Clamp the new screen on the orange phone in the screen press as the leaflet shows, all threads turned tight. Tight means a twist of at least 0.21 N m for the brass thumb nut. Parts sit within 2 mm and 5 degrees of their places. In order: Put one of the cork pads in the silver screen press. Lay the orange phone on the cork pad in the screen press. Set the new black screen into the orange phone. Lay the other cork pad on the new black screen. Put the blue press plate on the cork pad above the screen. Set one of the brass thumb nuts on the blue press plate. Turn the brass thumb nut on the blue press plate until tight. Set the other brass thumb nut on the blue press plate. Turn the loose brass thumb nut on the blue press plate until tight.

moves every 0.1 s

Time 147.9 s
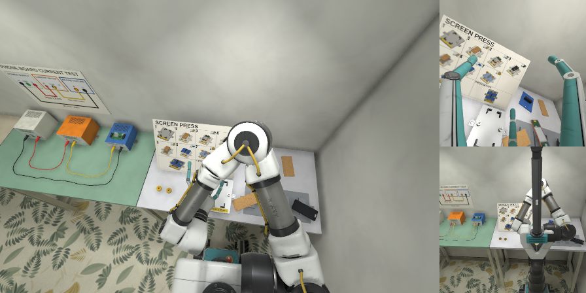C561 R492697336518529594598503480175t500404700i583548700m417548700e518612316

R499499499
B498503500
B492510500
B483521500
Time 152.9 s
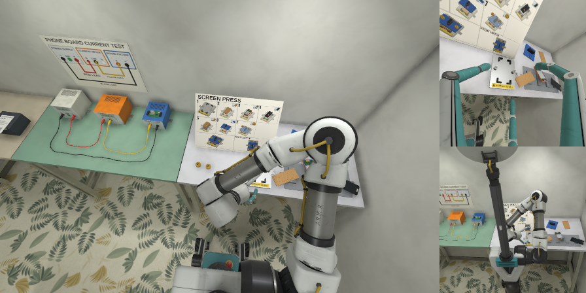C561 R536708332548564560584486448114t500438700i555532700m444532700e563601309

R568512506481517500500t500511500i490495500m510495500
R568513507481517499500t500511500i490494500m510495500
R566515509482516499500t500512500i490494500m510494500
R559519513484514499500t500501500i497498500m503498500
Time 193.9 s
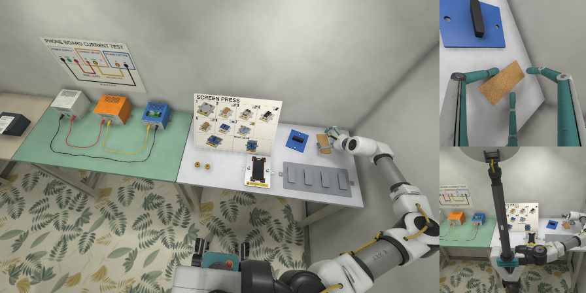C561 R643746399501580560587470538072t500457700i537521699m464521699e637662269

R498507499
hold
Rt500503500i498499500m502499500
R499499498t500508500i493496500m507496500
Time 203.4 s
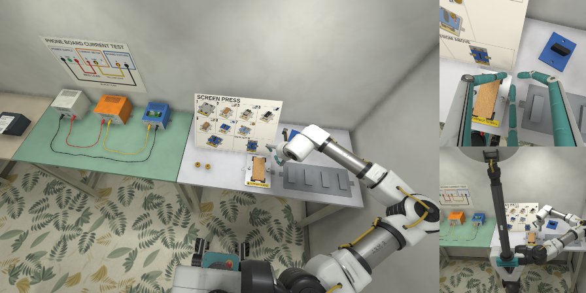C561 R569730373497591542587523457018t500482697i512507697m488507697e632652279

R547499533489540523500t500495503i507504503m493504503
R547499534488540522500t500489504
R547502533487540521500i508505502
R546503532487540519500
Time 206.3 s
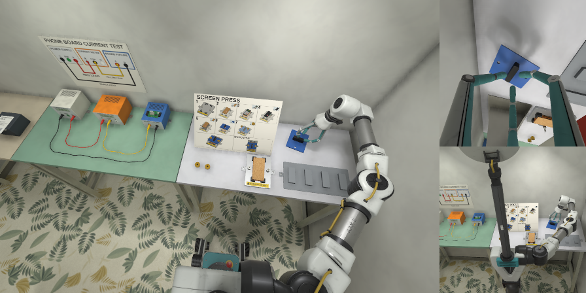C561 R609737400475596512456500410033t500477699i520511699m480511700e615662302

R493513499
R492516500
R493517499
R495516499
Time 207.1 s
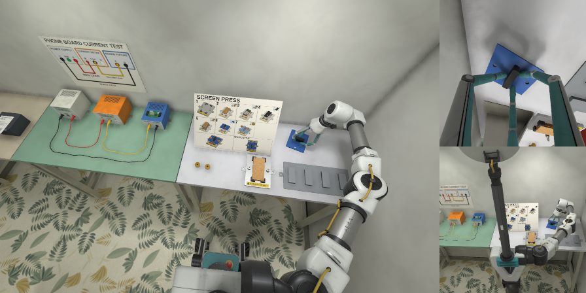C561 R607746400475596512456500410033t500477699i520511699m480511700e614666302

hold
Rt500505500i496498500m505497500
Rt500510500i491495500
Rm505497500
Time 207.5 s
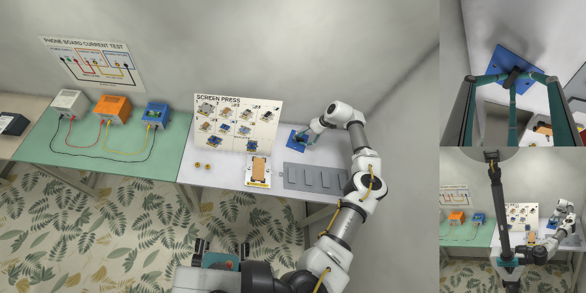C561 R607746400475596512456500410022t500483700i515509700m484509700e614666302

Rt500499500i496498500m505497500
Rt500504498i497497498m505496498
Rt500513495i487491494m514491494
Rt500522492i479486490m520487490
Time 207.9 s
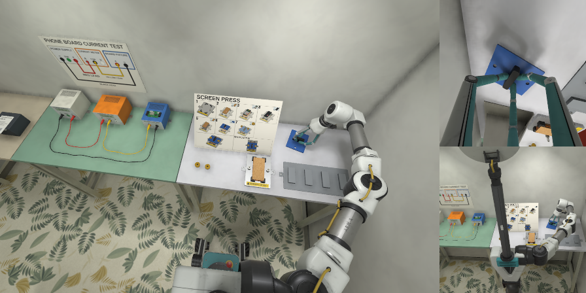C561 R607747400475596512456500410013t500483699i508508698m491508698e614666302

Rt500523492i479485490m520486490
Rt500523492i487484493m513485493
Rt500522492i489484493m511484493
R498495498t500521493i490483494m510484494
R498492498i490482493m510483493
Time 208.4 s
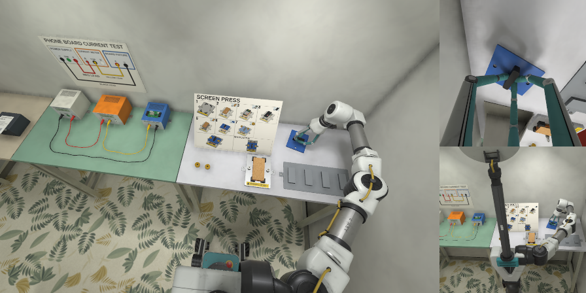C561 R607746400476596512456500410009t500484699i505507697m495507697e614666302

R498487498
R498483498t500522492i491482493m509483494
R499481499
R499481499i492482494m507483495
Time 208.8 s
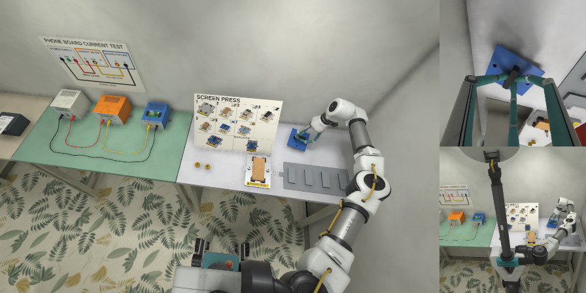C561 R607742400475596512456500410009t500483699i505506697m495506697e614664302

R499483499
R498486498t500524491i493482494m506483494
R499490498t500523492i484488491m517488491
hold
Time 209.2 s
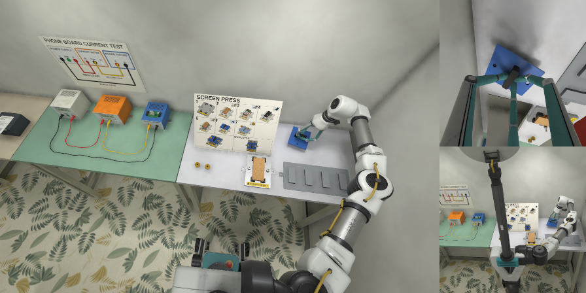C561 R607738400475596512456500410009t500483699i504506697m495506697e615662302

hold
hold
R493493491500504500500e508495490
R486488481501509500500e522490477
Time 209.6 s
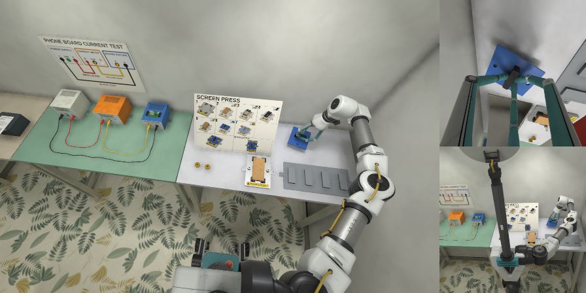C561 R606737399476596512454500411009t500483699i504507697m495507697e615662301

R476481466501516500500e534483462
R466477454501521500500
R455476447500525501500
R446478444500528501500
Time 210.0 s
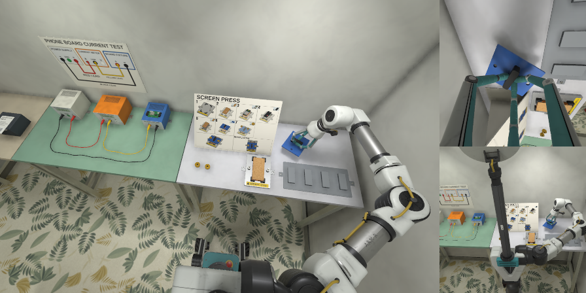C561 R595731385480596519433501425009t500484699i504507697m495507697e628656286

R440482444500529501500
R436485446500530500500
R433490448500532500500
R431496452500533500500
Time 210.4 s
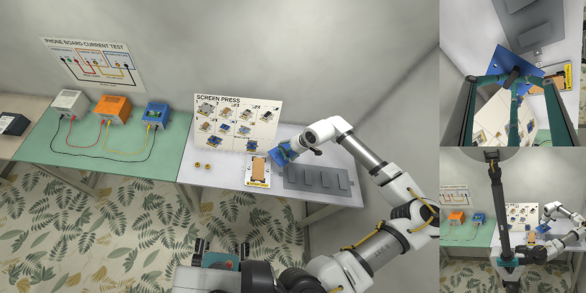C561 R574727368489596526411502454009t500484699i504507697m495507697e633651277

R430503458499535500500
R432508466499536500500
R440512477500535500500
R451514487500532500500
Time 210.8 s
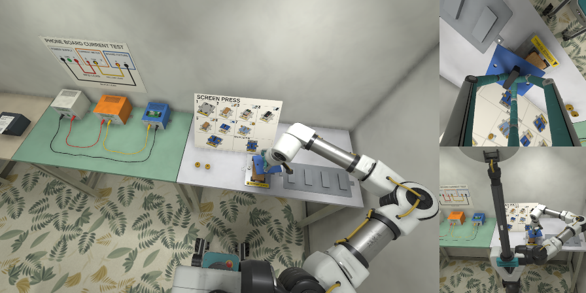C561 R553730358501596528400503494009t500484699i504507697m495507697e627648287

R465513495500525500500
R477511499500518501500e480493524
R488506501500510501500e490493512
hold
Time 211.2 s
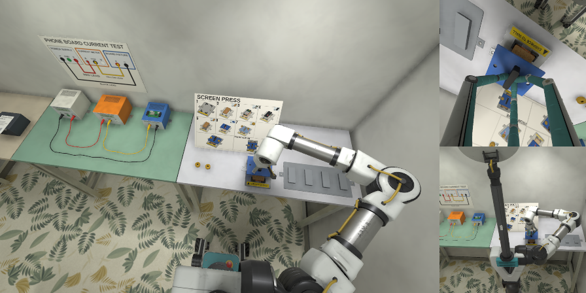C561 R547734357506596528401502514009t500484699i504507697m495507697e619645297

hold
hold
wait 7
R499499499
hold
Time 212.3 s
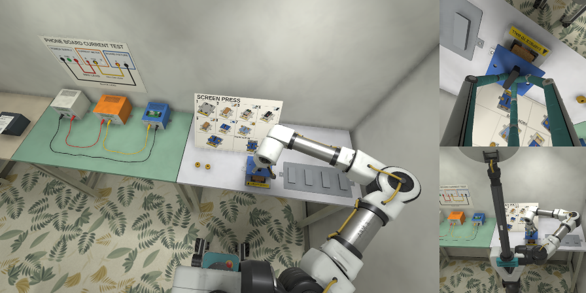C561 R546734357506596527401502514009t500484699i504507697m495507697e619645297

hold
hold
R499501499500501499500
R500504499499501498500
R500506499
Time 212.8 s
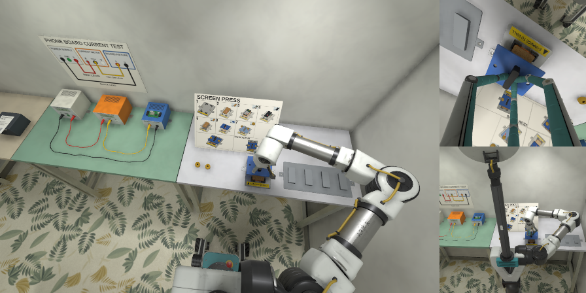C561 R547735357507596527401503515009t500484699i504507697m495507697e618645298

R500507500
R499507499500501499500
R499507499
R499506499
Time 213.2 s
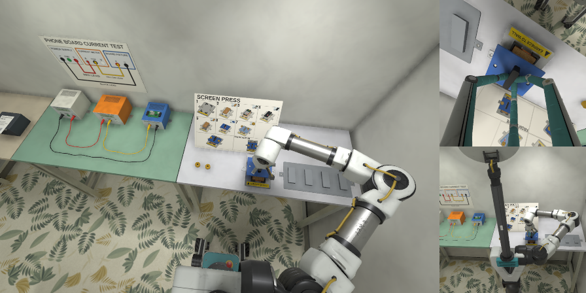C561 R547738357508596526401504516009t500484699i504507697m495507697e617646299

R499506499
R499504499
R499502499
hold
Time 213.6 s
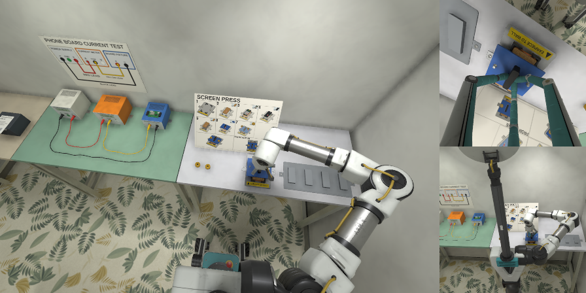C561 R547740357508596526401504516009t500484699i504507697m495507697e617648299

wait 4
R498499499t500511496i492493496m508493496
Rt500499500i500500501m500500501
Ri501500500m499500500
R499499499t500499500i501501500m499501500
Rt500499499i502501499m498501499
Rt500498500i502501500m498501500
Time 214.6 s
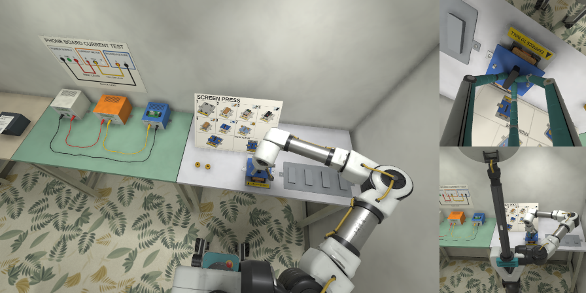C561 R547740357508596526401504516014t500480699i506508697m493508697e617648299

Rt500494500i511504501m490504501
Ri511503502m489503502
Rt500498500i510502502
Rt500502500m495500501
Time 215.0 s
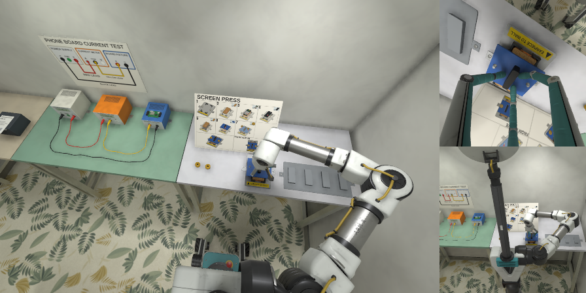C561 R547740357508596526401504516031t500476699i517511699m482511699e617648299

Ri503500501
hold
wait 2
R499495499
R499492499
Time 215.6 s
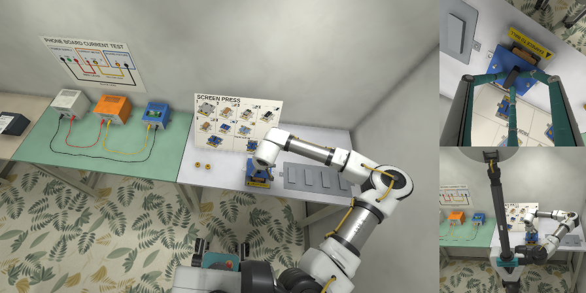C561 R547740357508596526401504516031t500478699i519511700m481511699e617648299

R499487499
R499483499
R499480499
R498480499500499500500t500498500i502501500m498501500
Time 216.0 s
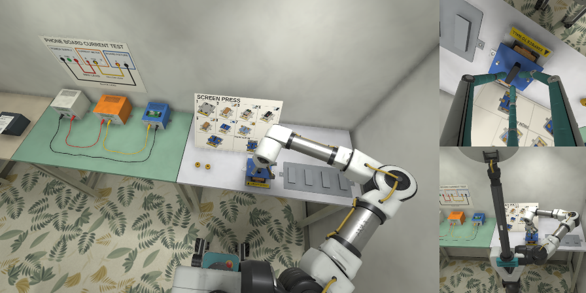C561 R547734357508596527401504516032t500477699i519511700m481511699e618646298

R494485500499493498500
R489491501497484496500
R479495502495471494500e487495512
R469497503493460492500e479495519
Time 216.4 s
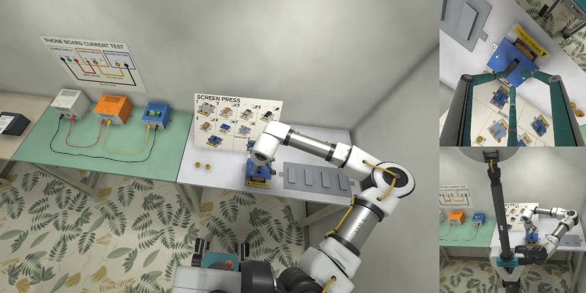C561 R543732358507597524401509493036t500476699i521512700m479512699e615644300

R457498503491451490500e470494526
R449499504491445490500e462497531
R442499505491441490500
R438500505491440492500
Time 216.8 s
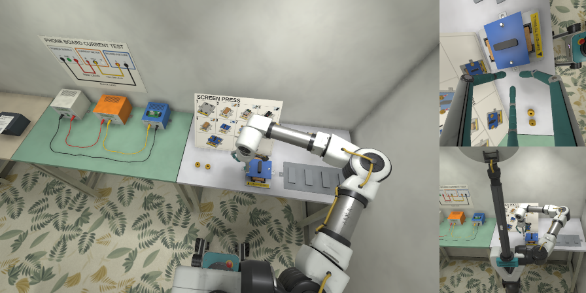C561 R525732359505598517427516433036t500476699i521512700m479512699e603642310

R436502504491439493500
R436504505491439494500
R437506504492439495500
R439507505493439497500
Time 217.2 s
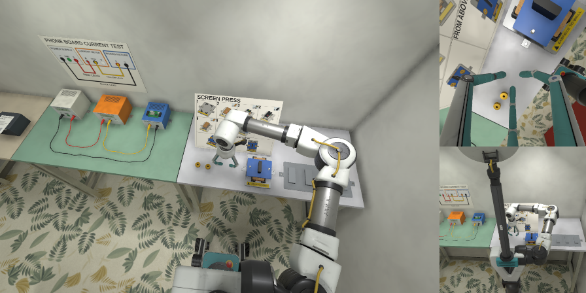C561 R504733360503600509491509401036t500476699i521512700m479512699e585645321

R444510504493441498500
R450511504494445499500
R460511502495452500500
R470510502496460500500
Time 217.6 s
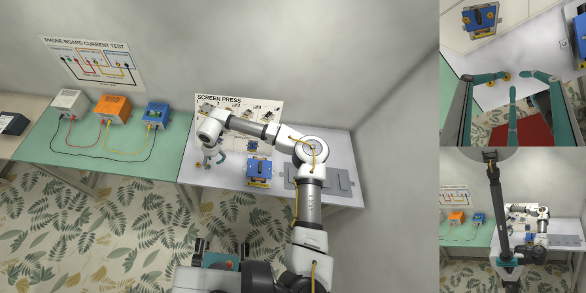C561 R488737361501600502551502414036t500476699i521512700m479512699e571651327

R480508501497470501500
R486506501498479501500
R492503500499488501500
hold
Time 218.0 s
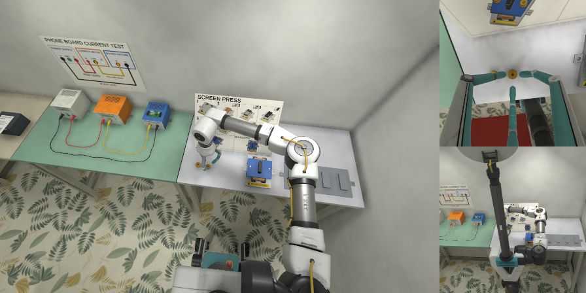C561 R484740361500600500570500429036t500476699i521512700m479512699e565654328

hold
hold
hold
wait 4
R499504499
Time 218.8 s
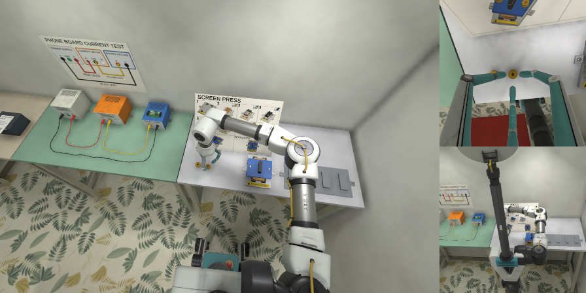C561 R484740362500600500571500429036t500476699i521512700m479512699e565654328

R499509498e500502500
R499515498
R499518498
R499518499501499499500
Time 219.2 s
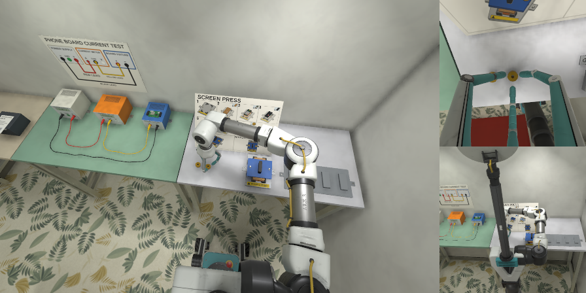C561 R484745361500600500571500429036t500476699i521512700m479512699e565656328

R499516499
R499512499
R499508499500500500500
R499504499
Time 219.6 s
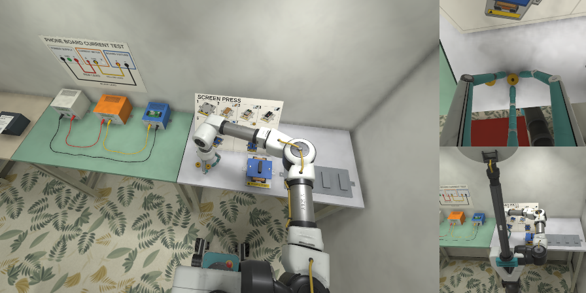C561 R484749361500600500571500430036t500476699i521512700m479512699e564658328

hold
R499500499
Rt500505500i495497500m504498500
Rt500510500i490494500m509495500
Rt500511500i490494500m509495500
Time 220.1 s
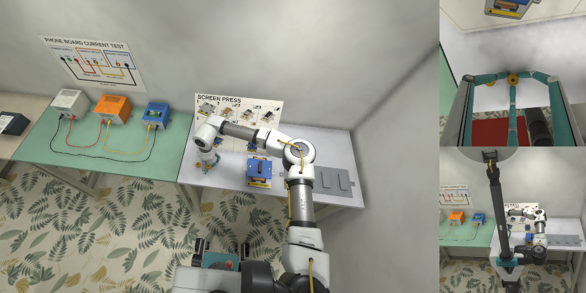C561 R484750361500600500571500430026t500480699i517510700m483510699e564658328

Rt500500499i498499499m501500500
Rt500503498i494496497m505497498
Rt500508496i488493494m511493495
hold
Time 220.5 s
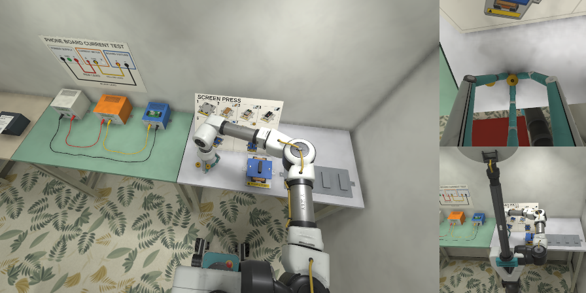C561 R484750361500600500571500430022t500482699i515509699m485509699e564658328

Rt500508498i490494497m509495497
R499497499i491494497
R499493499
R499489499m508494497
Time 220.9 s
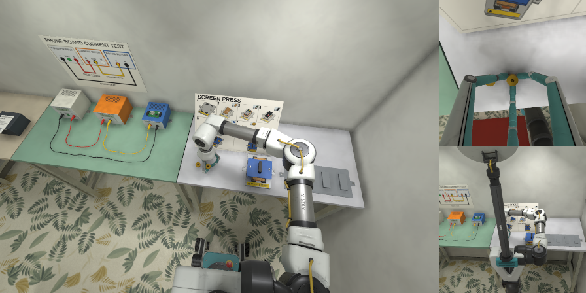C561 R484749361500600500571500430022t500482699i515509699m485509699e564658328

R499485499
R499483499
R499483499
R499485499
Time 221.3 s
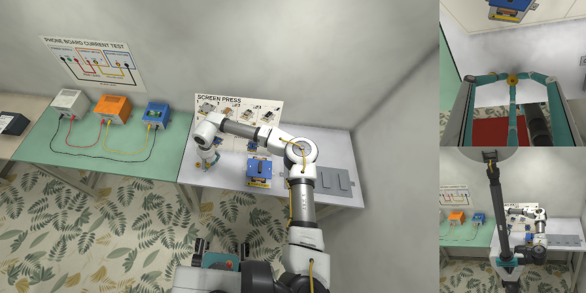C561 R484744361500600500571500430022t500482699i515509699m485509699e565656328

R499488499
R499491500
hold
R499497499
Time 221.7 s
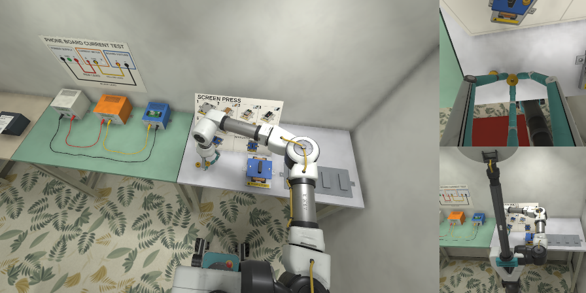C561 R484741361500600500571500430022t500482699i515509699m485509699e565654328

Ri491493497
hold
hold
R505492499500492500500
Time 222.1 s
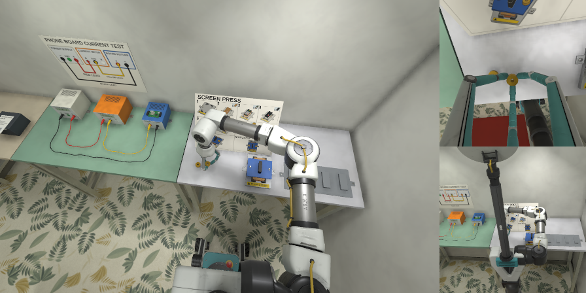C561 R484741361500600500571500430022t500482699i515508699m485509699e565654328

R512485498500483500500
R525476498500470500500
R537470496500459500500
R550468495500449500500
